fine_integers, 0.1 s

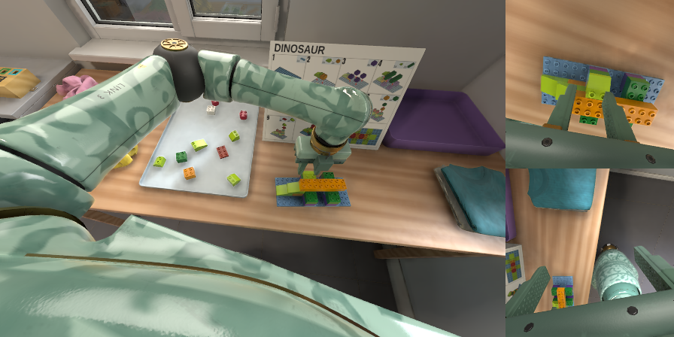R 417 -489 356, 0 0 -100, -85 -53 0, 110. L 439 -59 91, 1 0 -100, 28 -96 1, 35. Base. Camera 176 19 506, 46 15 -87, 31 -95 0
41693,-48862,35579,27492,-15170,31,11000,43865,-5945,9115,31046,4478,77,3478,0,0,0

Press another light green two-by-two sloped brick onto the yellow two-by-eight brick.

41682,-48788,35604,27484,-15165,41,11000,42677,-1884,10072,31341,2697,38,4313,3,-2,3
